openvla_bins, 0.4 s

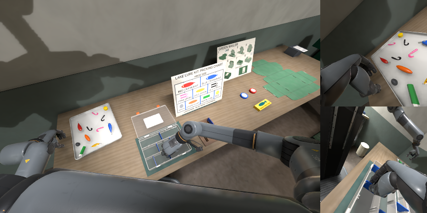R 51 270 651, -6 63 77, -91 29 -31, 0, tips 17 39 123, 24 52 125, 6 52 124, -13 42 57. L -545 193 640, -2 55 83, 40 77 -50, 34, tips 17 -21 123, 26 -72 124, 6 -72 124, -13 -40 66. Base. Head 6 54. Camera 729, 0 -58 -81

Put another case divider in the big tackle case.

128 129 130 128 128 128 0 126 115 132 129 136 130 128 134 130 128 128 128 128 128 128 128 128 128 91 128 128 128 128 128 128 128 128 128 128 128 128 128 128 128 128 128
